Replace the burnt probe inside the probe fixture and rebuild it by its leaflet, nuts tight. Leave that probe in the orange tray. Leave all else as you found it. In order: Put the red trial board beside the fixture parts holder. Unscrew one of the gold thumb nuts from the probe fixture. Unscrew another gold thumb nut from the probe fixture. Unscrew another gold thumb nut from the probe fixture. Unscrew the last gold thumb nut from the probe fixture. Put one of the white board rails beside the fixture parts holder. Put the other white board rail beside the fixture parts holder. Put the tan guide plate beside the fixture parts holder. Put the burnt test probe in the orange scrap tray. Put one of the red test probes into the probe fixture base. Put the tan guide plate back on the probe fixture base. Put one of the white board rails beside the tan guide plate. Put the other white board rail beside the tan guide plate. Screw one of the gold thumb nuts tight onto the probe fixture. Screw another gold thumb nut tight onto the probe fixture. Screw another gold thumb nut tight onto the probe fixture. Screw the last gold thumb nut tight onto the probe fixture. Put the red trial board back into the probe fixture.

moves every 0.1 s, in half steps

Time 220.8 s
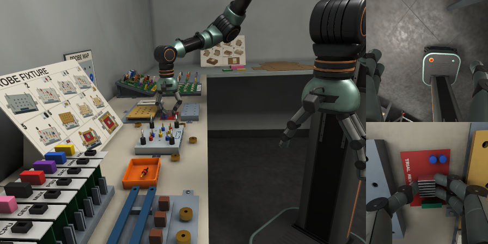C520 R482579505500600500400500509019t500482645i512518647m488518646e549498543 L561556355500600500440500580126t500575645i512426647m488426647e624512402

hold
R502498502
hold
hold
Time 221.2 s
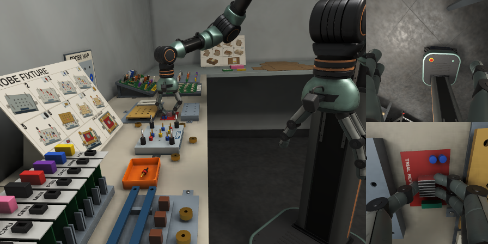C520 R482579505500600500400500509019t500482645i512518647m488518646e549499543 L561556356500600500440500580126t500575645i512426647m488426647e624512402

hold
Rt500512496i500490497m500491497
Rt500504499i500497499m500497499
Rt500499500i500501500m500501500
Rt500498500i500502500m500502500
Rt500497500i500503500m500503500
R502496500t500496500i500504500m500504500
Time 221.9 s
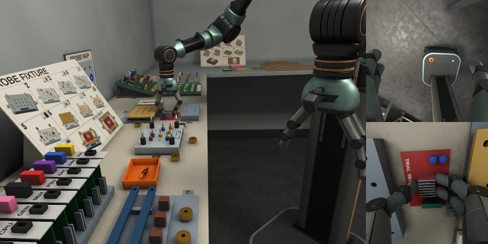C520 R482579505500600500400500509024t500479646i512520647m488520646e549499543 L561556356500600500440500580126t500575645i512426647m488426647e624512402

R502480500t500488500i500512500m500512500
R501462496t500483500i500517500m500517500
R494450472
R485448441
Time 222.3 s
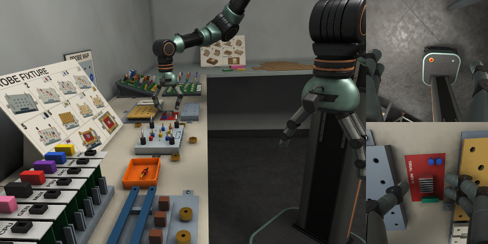C520 R481571502500600500400500509055t500463646i512535647m488535646e548497544 L561556356500600500440500580126t500575645i512426647m488426647e624512402

R475460410
R468480391
R465492383500502500500t500499500
R468498387
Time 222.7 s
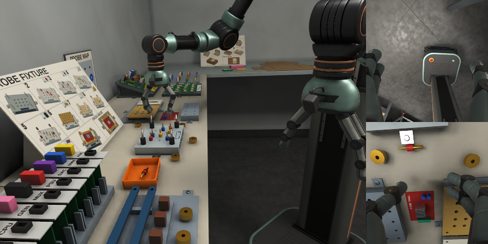C520 R474568482500600500400500510059t500461646i512537647m488537646e543505523 L561556355500600500440500580126t500575645i512426647m488426647e624512402

R476516408
R484532438
R494524470
hold
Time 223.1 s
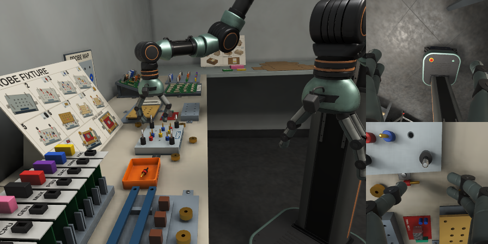C520 R470572467501600500401500510059t500461646i512537647m488537646e539506505 L561556355500600500440500580126t500575645i512426647m488426647e624512402

R502498502
hold
hold
hold
R502516502
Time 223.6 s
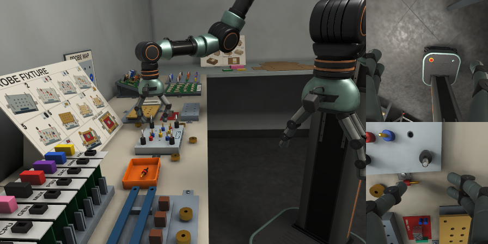C520 R470572467500600500401500510059t500461646i512537647m488537646e540506506 L561556356500600500440500580126t500575645i512426647m488426647e624512402

R502534504
R504530501
R504514501
R502502504
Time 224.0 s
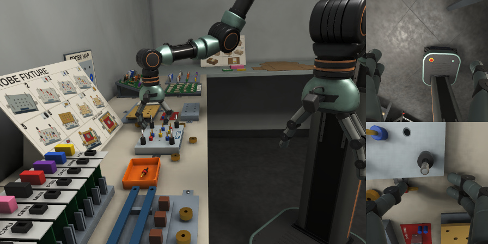C520 R470578467500600500401500510059t500461646i512537647m488537646e540506504 L561556356500600500440500580126t500575645i512426647m488426647e624512402

R503498510
R504494514
R504494516
R504494516
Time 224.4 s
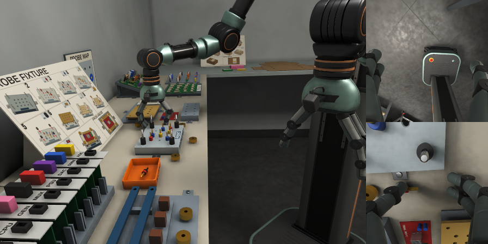C520 R470578470500600500401500510059t500461646i512537647m488537646e540506507 L561556356500600500440500580126t500575645i512426647m488426647e624512402

R504496518
R504498518
R504500516
R504500516
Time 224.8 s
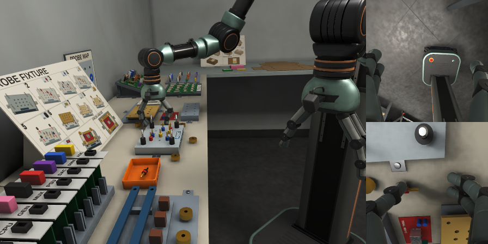C520 R471578474500600500401500510059t500461646i512537647m488537646e541507510 L561556356500600500440500580126t500575645i512426647m488426647e624512402

R504500516
R504498514
R503498510
R503490506
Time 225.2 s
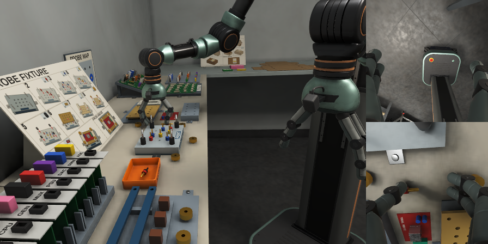C520 R471578476500600500401500510059t500461646i512537647m488537646e541506512 L561556356500600500440500580126t500575645i512426647m488426647e624512402

R502482502
R502474500
R502474500
R502482500
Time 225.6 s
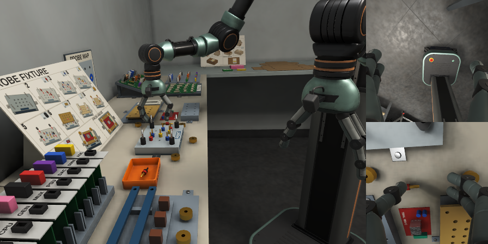C520 R471575476500600500401500510059t500461646i512537647m488537646e541506514 L561556356500600500440500580126t500575645i512426647m488426647e624512402

hold
hold
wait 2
R504496499
Rt500498501i500502501m500502501
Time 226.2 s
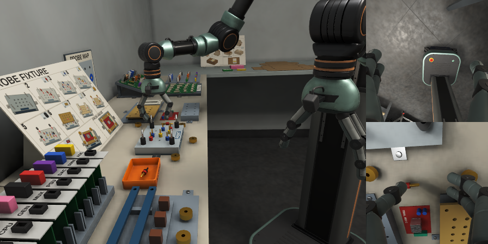C520 R471573476500600500401500510059t500461646i512537647m488537646e541506514 L561556356500600500440500580126t500575645i512426647m488426647e624512402

Rt500489502i500511502m500511502
Rt500480503i500524502m500524502
Rt500471500i500530500m500530500
Rt500474498i500527498m500526498
